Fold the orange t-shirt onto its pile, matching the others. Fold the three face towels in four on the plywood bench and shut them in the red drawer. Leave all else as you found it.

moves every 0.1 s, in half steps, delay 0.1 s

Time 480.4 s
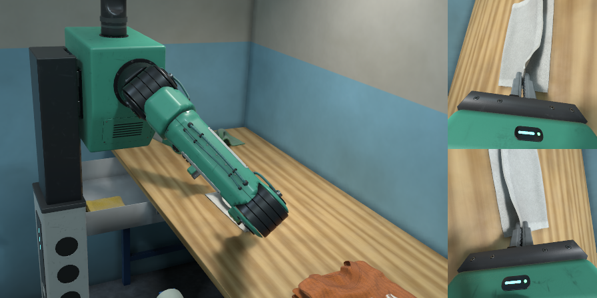C522 R538715630523572565573442538003e533641508 L511716685569565470428559463005e392655740

R484514492504500493500e487512495 L484510492505500491500
R486514493503500495500e485514494 L486512493505500491500
R491508495502500496500e488512496
R495502497e496506500
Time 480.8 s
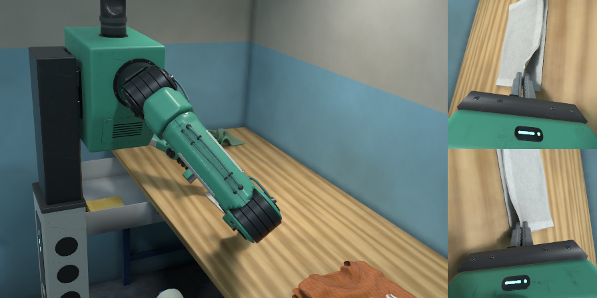C522 R535719628526570566570439536003e530644506 L508718684573562472432564465005e387658737

Re499500502
hold
hold
hold
R498496499500500500510 L496498498500500500504
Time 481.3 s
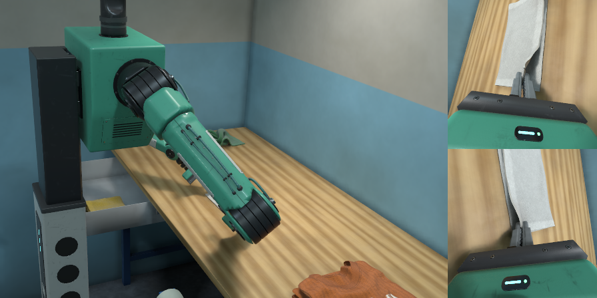C522 R535719628527570567570439536003e529645506 L508718684573562472432564465005e387659736

R498496499500500500513 L496496500500500500511
R497496496
R497496496500500500508 L496496498500500500508
R497494496 L496496498
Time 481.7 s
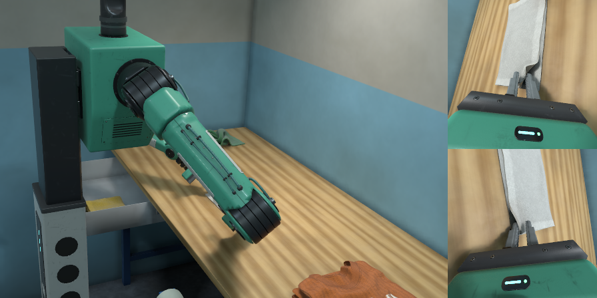C522 R535718628526570567570439536016e529644505 L508718684573562472432564465016e386658736

R498494495 L495494502
R498490483 L485490510
R499486472 L474486520
R498484465 L468484526
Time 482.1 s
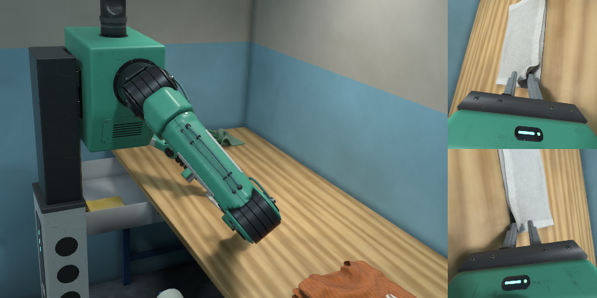C522 R535717626526570566570439536024e529643504 L507717684573562472432564465024e385657737

R498480465500500500507 L468480526500500500507
R497470462 L474474524
R494458461500500500506 L476466524500500500510
R492454460 L478462525
